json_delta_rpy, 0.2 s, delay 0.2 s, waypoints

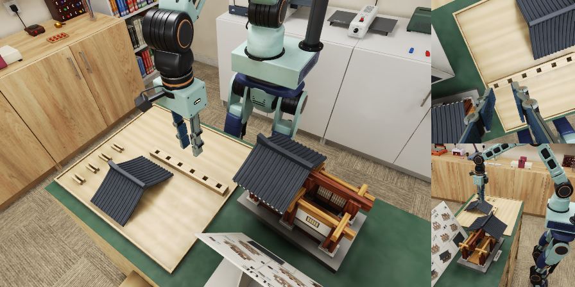R 563 76 223, 0 1 -100, -10 -99 -1, 32. Base. Camera 880 407 691, -54 -43 -72, -57 82 -6

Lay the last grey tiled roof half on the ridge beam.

{"arm": {"position": {"x": 24.4, "y": -44.1, "z": -15.8}, "rotation": {"roll": -0.1, "pitch": -0.1, "yaw": -17.5}}, "base": {"forward": 0.0, "left": -0.5, "turn_left": 0.0}}
